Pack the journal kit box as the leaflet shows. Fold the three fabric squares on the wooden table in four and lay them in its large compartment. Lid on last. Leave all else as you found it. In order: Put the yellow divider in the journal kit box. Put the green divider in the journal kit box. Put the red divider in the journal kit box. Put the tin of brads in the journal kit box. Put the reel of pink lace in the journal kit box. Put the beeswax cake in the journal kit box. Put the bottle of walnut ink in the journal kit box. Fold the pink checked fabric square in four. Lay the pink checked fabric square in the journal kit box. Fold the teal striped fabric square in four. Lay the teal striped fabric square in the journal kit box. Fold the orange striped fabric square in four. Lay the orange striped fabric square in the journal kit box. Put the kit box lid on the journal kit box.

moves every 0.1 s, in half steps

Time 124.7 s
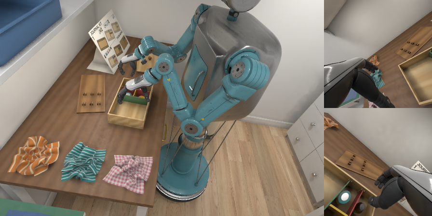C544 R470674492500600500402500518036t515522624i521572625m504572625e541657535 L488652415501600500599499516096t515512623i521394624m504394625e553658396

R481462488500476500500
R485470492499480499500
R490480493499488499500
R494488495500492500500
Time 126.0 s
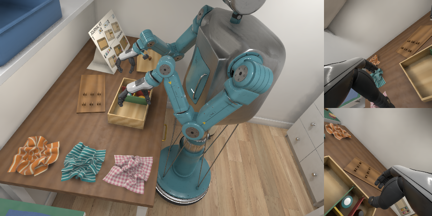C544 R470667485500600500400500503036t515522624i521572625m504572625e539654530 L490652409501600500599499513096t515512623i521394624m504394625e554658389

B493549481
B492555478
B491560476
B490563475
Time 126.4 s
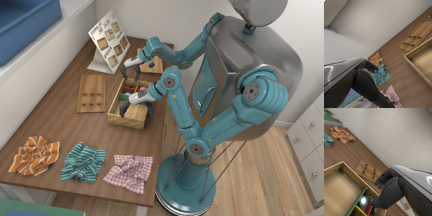C544 R480667469500600500401500510036t515522624i521572625m504572625e551654509 L494652392501600499600499507096t515512623i521394624m504394625e557658367

B490565474
B491564474
B491562475
B491557477
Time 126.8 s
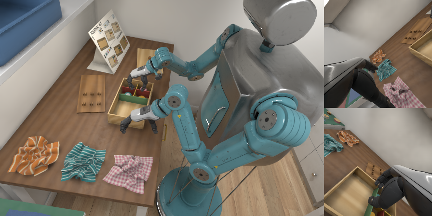C544 R489667449500600500402500518036t515522624i521572625m504572625e564654484 L498652372501600499600499499096t515512623i521394624m504394625e559658342

B492552480
B494544483
B495536485
B496526489
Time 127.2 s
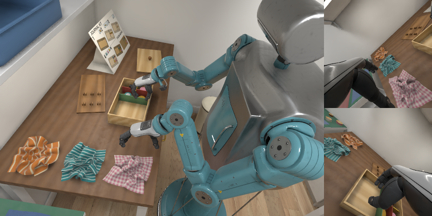C544 R495666435500600500403500523036t515522624i521572625m504572625e572654466 L500652357501600500600499493096t515512623i521394624m504394625e558658324

B497516494
hold
hold
B500500500
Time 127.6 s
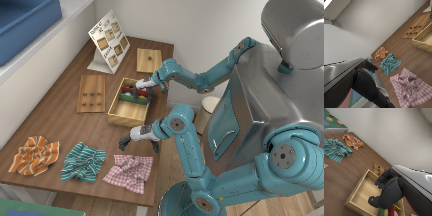C544 R497667432500600500403500524036t515522624i521572625m504572625e573654462 L500652354501600499600499492096t515512623i521394624m504394625e558658321

hold
hold
hold
hold
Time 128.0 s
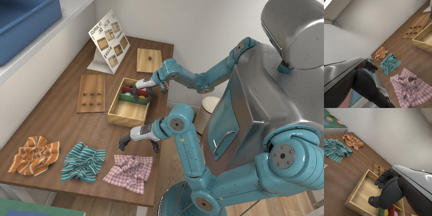C544 R497667432500600500403500524036t515522624i521572625m504572625e573654462 L500652354501600499600499492096t515512623i521394624m504394625e558658321

hold
R503502494t500505500i500496500m500495500 L500504497t500495501i500505501m500506500
R504504490500498500500 L501508496500502500500t500489501i500511501m500511500e498502482
R506506481500494500500i500496500m500495500 L501514496500504500500t500489501i500512501m500512500e501504469
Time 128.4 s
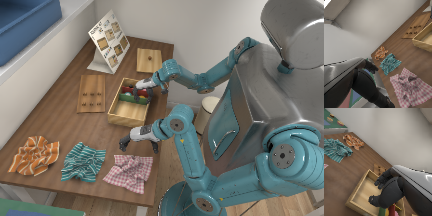C544 R497667431500600500403500524029t515525624i521569625m504569625e574654461 L500653354501600499600499492092t515507624i521400626m504399625e558658319

R508508470500490500500t500503500m500499500 L503522494500506500500t500487500i500512500m500512500e507506463
R512512460500488500500t500501500m500499500 L504530490500508500500t500488500i500511500m500512500e512506454
R516516452500486500500t500503500i500498500m500499500 L504536487500510500500t500488500i500511500m500512500e513506444
R516518447500486500500t500499500i500499500 L504538487501510501500t500487500i500511500m500512500e514504437
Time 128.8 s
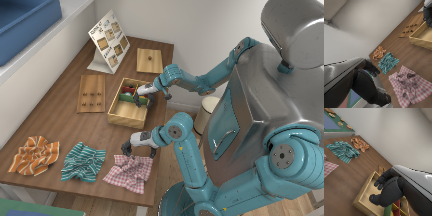C544 R499669423500600500401500516025t515528624i521567625m504567625e575655459 L501659352501600499599499486061t515492624i521415626m504415625e560659309

R517518445500486500500t500499500 L505540486501510501500t500489500i500511500m500512500e514502437
R517518445500484500500 L505542486501510499500t500490500i500512500m500512500e521502447
R516518447500484500500m500501500 L505542486501512499500t500491500i500511500m500511500
R517518445500484500500 L505540488501512501500t500492500i500506500m500505500
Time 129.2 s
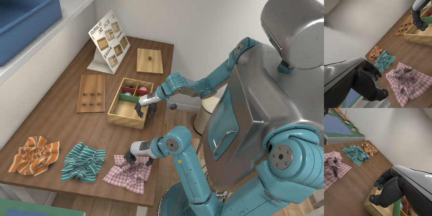C544 R503673412500600500400500504025t515527624i521566625m504566625e576657455 L502668349501600500598499478034t515479625i521430626m504430625e564660298

R517518445500486500500 L504540487501510501500t500497500i500503500m500503500
R517518445499486499500 L505540486500510500500t500501500i500502500
R516518447497484500500 L505540486500510500500t500496499i500505499m500503499
R516518447499484501500 L504540487500512500500t500498500i500501500m500501500
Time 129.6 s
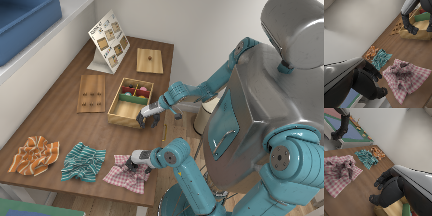C544 R506677400500600500400500493025t515527624i521566625m504567625e576659450 L502677346501600500596499471027t515475624i521434625m504433625e570660291

R517520448500484500500 L504542487501512501500t500495499i500502499m500501499
R513526453500484500500 L504542487501510501500t500500501i500498500m500499500
R512530457500486500500 L502542491500510500500
R509534463500490500500 L503542494t500501500
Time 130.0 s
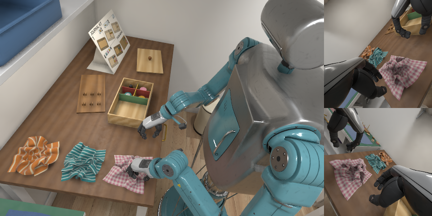C544 R509683390500600500402500482025t515527624i521566625m504567625e577660446 L503685344500600500593500463024t515473625i521434625m504433625e575659286

R507540466 L503542494
R503546470 L501542496
R502550474 L500542497
R499552480 L500542500
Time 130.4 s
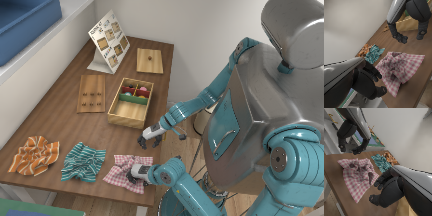C544 R510692383500600500402500480025t515527624i521566625m504567625e579661443 L503695343501600500593499462025t515473624i521434625m504433625e578659285

R499550483 L500540500
R499544486 L500534500
R498536487e500502497 L500528500
R500524492 L500520500
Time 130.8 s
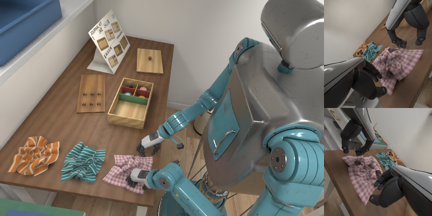C544 R510702380500600500402500480025t515527624i521566625m504567625e580662440 L503702343501600500593499462025t515473624i521434625m504433625e580659286

R498514496 L500512500
R500506497
hold
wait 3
R500502500 L500502500
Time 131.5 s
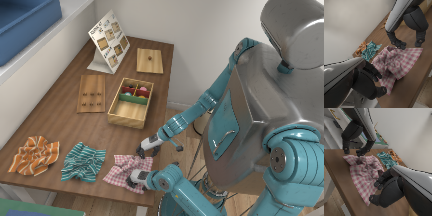C544 R510704379500600500402500480025t515527624i521566625m504567625e580662440 L503704343500600500593500462025t515473624i521434625m504433625e580660286

R500504500 L500504500
R500506500 L500506500
R500508500 L500510500501502501500
R500510500 L500512500
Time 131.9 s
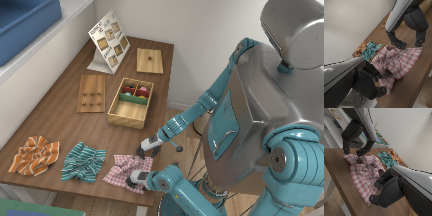C544 R510705379500600500402500480025t515527624i521566625m504567625e581662440 L503705343500600500592500462025t515473624i521434625m504433625e580660286

R500512500 L500512500
R501512501 L500512500
R500512500 L500512500
R500512500 L500510500
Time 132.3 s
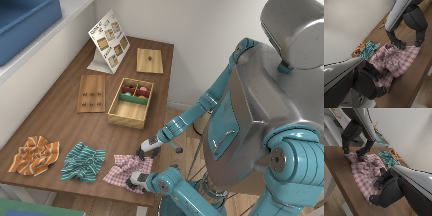C544 R510707379500600500402500480025t515527624i521566625m504567625e581662440 L503708343500600500592500461025t515473624i521434625m504433625e581660286

R500510500 L500508500
R500508500 L500506500
L500504500
hold
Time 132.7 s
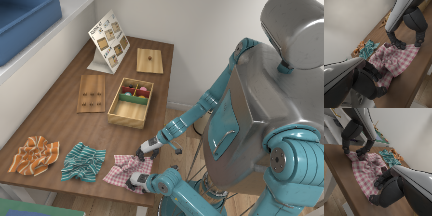C544 R510709379500600500402500480025t515527624i521566625m504567625e581662440 L503709343500600500592500461025t515473624i521434625m504433625e581660286

hold
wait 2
R500502500 L500504500
R500506500 L500506500
R500506500 L501508501
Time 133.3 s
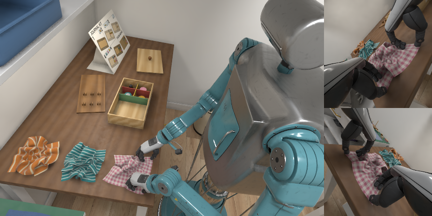C544 R510709379500600500402500480025t515527624i521566625m504567625e581662440 L503710343500600500592500461025t515473624i521434625m504433625e581660286

R500506500 L500506500
R501506501 L500508500
Rt500501500
R500508500t501509498i500495499m500497499 Lt501491499i500505499m500502500
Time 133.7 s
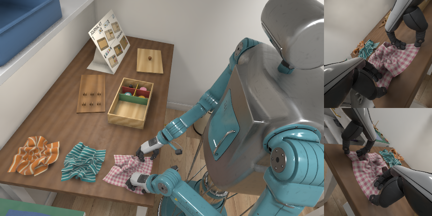C544 R510710379500600500402500480025t515527624i521566625m504567625e581662440 L503710343500600501592500461025t515473624i521434625m504433625e581660286

Rt502519495i500488497m500494498 L501506499t502482495i500511497m500505498
Rt503525491i500484495m500492497 Lt503475491i499516495m500508497
Rt502519493m500493498 Lt502480493m500508498
Ri499492497m500495499 Li500508498
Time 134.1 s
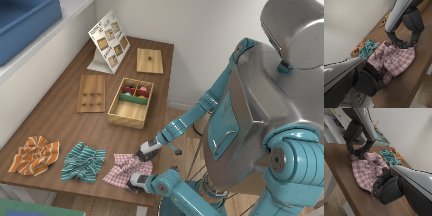C544 R510710379500600500402500480000t516544620i521556623m504559622e581662440 L503710343500600501592500461000t516455619i520443623m504441622e581660286

R501504501t501511496 L500504500i500509497
R501506501t501509497i499492498m500498500 L500506500t501492497i500509497m500503500
Rt501506498i500493498 Lt500497500i499505499
Rt501502500i500496499m500500501 Lt500502502i500501500m500500501
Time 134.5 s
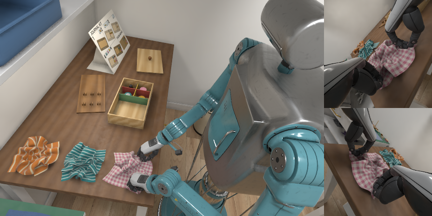C544 R510710379500600500402500480000t516544620i520557623m504557623e582662440 L503710343499600501592501461000t515454620i521446623m504443623e581660286

Rt500499501i500498500m500501501 L501506499t500504503i500500501
R501508501t500497502i500499501m500502502 L501508499t501504502i500499501m500499501
Rt500502500i500497500m500500501
R501508501t501505499i500496499m500498500 Lt501505501i500497501m500499501
Rt502512496i500492497m500496499 L501506499t500502502i500499502m500501502
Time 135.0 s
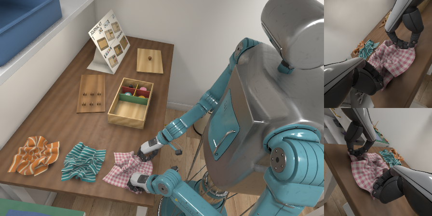C544 R510710379499600500402499480000t516542622i520556624m504557624e582662440 L503710343499600501592501461000t515458622i521446623m504443623e581660286

Rt502517493i500488495m500494498 Lt500502502
Rt502518492i499487495 Lt500501502i500500502m500502502
R501508501i499487495 Lt500499501i501502501m500503501
Rm501496498 Lt500498501i501503501m500504501
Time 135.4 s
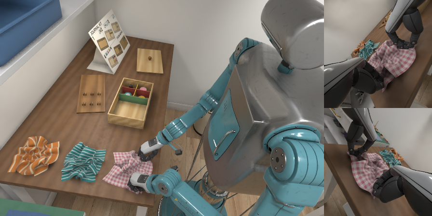C544 R510710379499600500402499480000t515543622i520555624m504554623e582662440 L503710343499600501592501461000t515459624i521448625m504445625e581660286

Rt502518492i500486494 L503508500t500496500i500504499m500505500
L503508500t500495500i500505499m500505500
R501506501t502518492m500496498 Lt500495500m500505500
L501506499t500494499i499503499m500501499
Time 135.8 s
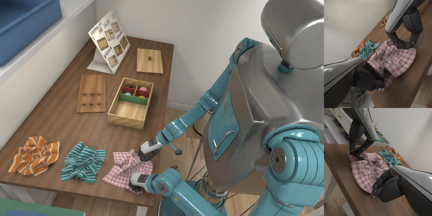C544 R510710379499600500402499480000t516544622i522555624m505554623e582662440 L503710343499600501592501461000t515458625i522448626m504451626e581660286

Lt502485495i498511496m500504498
R501508501 Lt503474490i497519492m501509496
Lt504470487i498521490m501511495
Rm500495498
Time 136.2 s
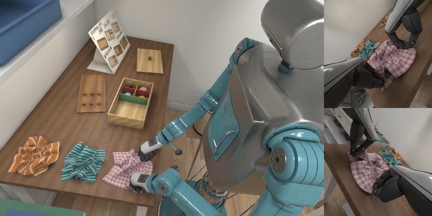C544 R510710379499600500402499480000t516544622i522555624m504554623e582662440 L503710343500600501592501461000t514456625i522451625m506453625e581660286

hold
R501506501 L501506499
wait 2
R501504501 L501504499
R501500501 L501500499
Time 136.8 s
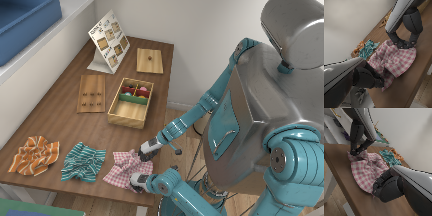C544 R510710379500600500402500480000t516544622i522555624m504553623e582662440 L503710343500600501592501461000t515457625i521450625m507453625e581660286

R500494503 L501494499
R502486504i498486494 L500486500
R500480506 L500480500
R499478504 L500478500
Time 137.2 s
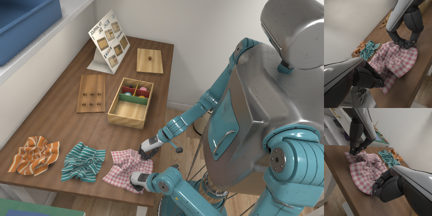C544 R510707380500600500402500480000t516545622i522555624m504553623e582662441 L504707343500600501592500461000t515457625i521450625m507453625e581660286

R499478504 L500478500
R499480504 L500480500
R499480504 L500480500t500500499i500499500m497497500
R500482503 L500482500t499501499m497496501
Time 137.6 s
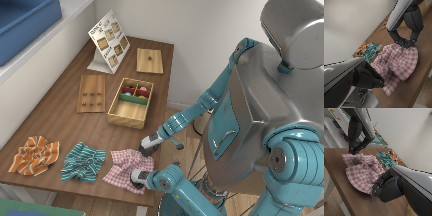C544 R510702381500600500402500480000t516545622i522555624m504553623e581662441 L504702343500600501592500461000t515457625i521449626m506452625e581659285

R500486503 L499486501i500499500m497496501
R500492503 L500492500t500499498i500501499m499498500
L500496500t500497498i500502499m499500500
Lt501495498i500503499
Li500503499m500501500
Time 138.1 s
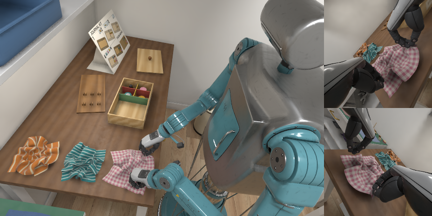C544 R510701381500600500402500480000t516545622i522555624m504553623e581662442 L503700343500600500592500461000t514458624i522449626m503450625e580659285

hold
Lt501496499m501501499
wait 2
L500502500t501502500i500497500m500496500
L500504500t500512501i501488501m500489501
L499506501499498499500t500519500i500484500m500483501
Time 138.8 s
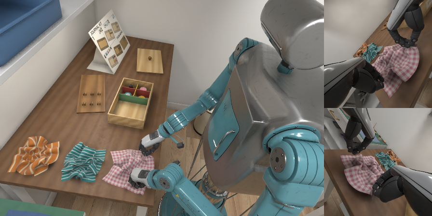C544 R510701381500600500402500480000t516545622i522555624m504553623e581662442 L503701343500600501592500461000t515460624i522445626m504446625e580659285

L499506501497496497500i499484500m500485500
L499508501
L499508501500498497500m500496500
L499508501500496497500t501501500i500499500
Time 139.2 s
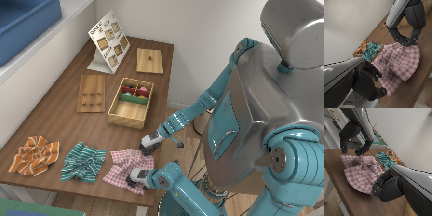C544 R510701381500600500402500480000t516545622i522555624m504553623e581662442 L503702343502600499593498463031t514476624i521430626m504431625e580660287

L497506500m500499500
L499506501499498499500i500501500
L499504501
hold
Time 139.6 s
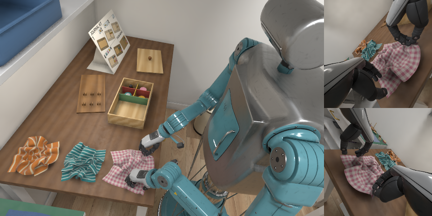C544 R510701381500600500402500480000t516545622i522555624m504553623e581662442 L503704343503600499594497465031t515477624i521430626m504430625e579660288

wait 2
L500502500
L500504500
L500506500
L500508500
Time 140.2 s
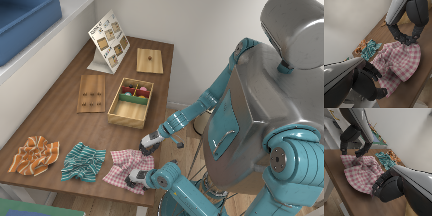C544 R510701381500600500402500480000t516545622i522555624m504553623e581662442 L503704343503600499594497465031t515477624i521430626m504430625e579660288

L500512500
L500512500
L499512499
L499512499
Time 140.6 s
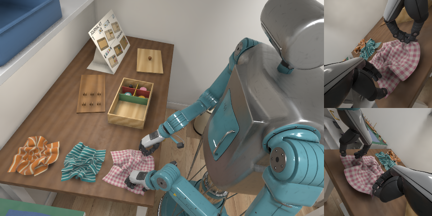C544 R510701381500600500402500480000t516545622i522555624m504553623e581662442 L503707343503600499594497465031t515477624i521430626m504430625e580660288

L500512500
L501510499
L501508499
L500504500
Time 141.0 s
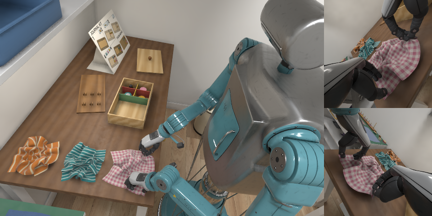C544 R510701381500600500402500480000t516545622i522555624m504553623e581662442 L503709343503600499594497465031t515477624i521430626m504430625e580660288

hold
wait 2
L500500500
L500504500
L500508500
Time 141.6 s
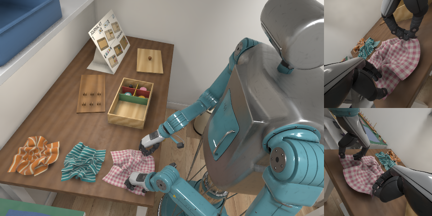C544 R510701381500600500402500480000t516545622i522555624m504553623e581662442 L503710343503600499594497465031t515477624i521431625m504430625e580661288

L500508500
L501510499500500497500
Li500499500
Lt500498500i500501500m500502500
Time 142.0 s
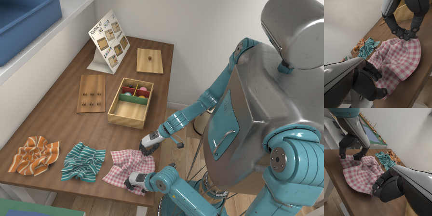C544 R510701381500600500402500480000t516545622i522555624m504553623e581662442 L502710343503600499594497465030t515477624i521432625m504431625e580660289

L504510498t500496500i500502500m500501500
Lt501486497i500509498m500504499
L504510498t502477493i499515496m500507498
Lt502478493i499515496m500508498
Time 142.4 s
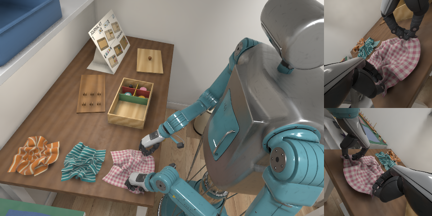C544 R510701381500600500402500480000t516545622i522555624m504553623e581662442 L503710343503600499594497465005t516460620i520442623m504437623e580661289

Lt502485495i500510497m500506499
L501508499t501492498i500507498
Lt500496499i500505499m500502500
Lt500499500i500503500m500500501
Lt499502501i500501500
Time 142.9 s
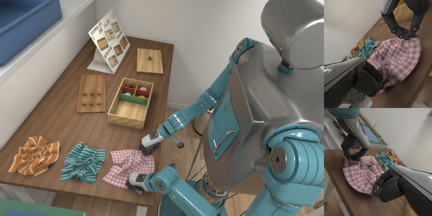C544 R510701381500600500402500480000t516545622i522555624m504553623e581662442 L502710343503600499594497465002t516459621i521444623m504441623e580661289

L504510498t499503502i500500501
L504510498t499503501i500499501m500499501
Lt500500501i500500501m500499501
Lt501492497i500504499m500502500
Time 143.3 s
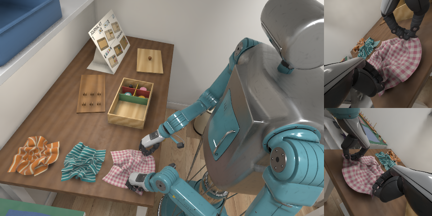C544 R510701381500600500402500480000t516545622i522555624m504553623e581662442 L502710343503600499594497465004t516462622i521445623m504441623e580661289

Lt502485494i500509497m500504499
Lt502483493i500511496m500506499
Lt502483493
L504508498t502482493i499512496
